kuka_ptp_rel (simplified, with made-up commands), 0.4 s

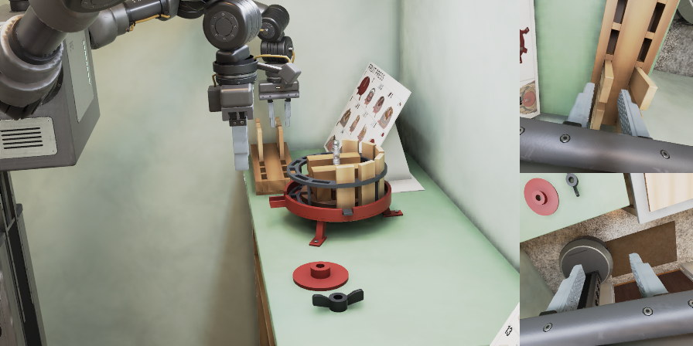R joints 139 49 -128 123 -76 26 -19, 429 -358 331, 0 0 -100, -8 -100 0, 60. L joints 104 44 -129 71 -65 19 -154, 578 484 142, -1 0 -100, -100 3 1, 32. Torso joints 771. Base. Camera 385 -1407 676, 6 94 -34, 99 -9 -6

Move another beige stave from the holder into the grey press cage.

R: PTP_REL {A1 0.13, A2 0.16, A3 0.02, A4 0.25, A5 -0.04, A6 -0.02, A7 0.10}
L: PTP_REL {A1 -3.24, A2 0.00, A3 0.36, A4 -0.38, A5 2.88, A6 -1.75, A7 0.64}
L: GRIP(0.0)
